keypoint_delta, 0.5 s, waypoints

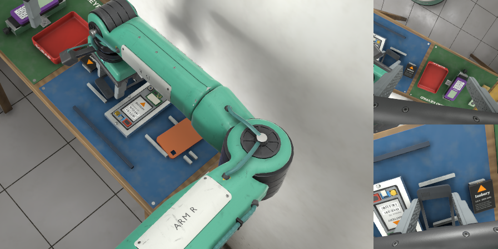R -116 889 605, -10 99 4, -61 -10 78, 55. L -288 686 627, 0 100 0, -88 0 48, 110. Camera 919, 5 87 49, 100 -6 0

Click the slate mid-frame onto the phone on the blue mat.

R525488444523495501520507484 L500500499500499501500500501
